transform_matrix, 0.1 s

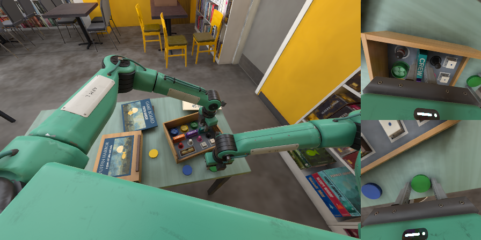R 376 -94 14, 0 0 -100, 33 -94 0, 51. L 569 -26 46, 0 0 -100, -83 -57 0, 16. Base. Camera 130 16 642, 61 14 -78, 22 -98 0
right matrix: 0.942 0.335 0.000 0.376 0.335 -0.942 0.004 -0.094 0.002 -0.004 -1.000 0.014; gripper: 0.051
left matrix: 0.565 -0.825 0.003 0.569 -0.825 -0.565 -0.001 -0.026 0.003 -0.002 -1.000 0.046; gripper: 0.016
base: 0.000 0.000 0.000

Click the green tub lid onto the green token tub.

right matrix: 0.943 0.334 0.001 0.376 0.334 -0.943 0.004 -0.094 0.003 -0.004 -1.000 0.014; gripper: 0.042
left matrix: 0.565 -0.825 0.004 0.570 -0.825 -0.565 0.000 -0.026 0.002 -0.003 -1.000 0.042; gripper: 0.014
